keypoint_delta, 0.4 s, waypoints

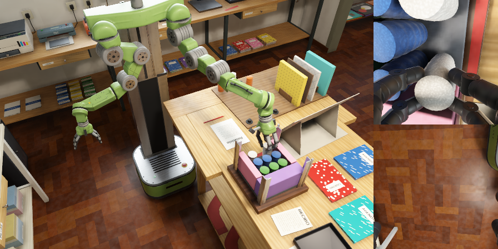R -675 1264 1153, -11 99 -8, 91 14 40, 126, tips 18 -74 147, 18 74 147, -18 74 147, -18 -74 147. L 334 1063 906, 15 96 -23, -38 27 88, 25, tips 18 21 145, 18 -20 146, -18 -21 146, -18 21 147. Base. Camera 2070, -4 70 71, 100 6 0

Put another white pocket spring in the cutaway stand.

R500500500t500500500i500500500m500500500r500500500 L500500500498502504502499496t500502500i500499500m500499500r500502500 B500500500
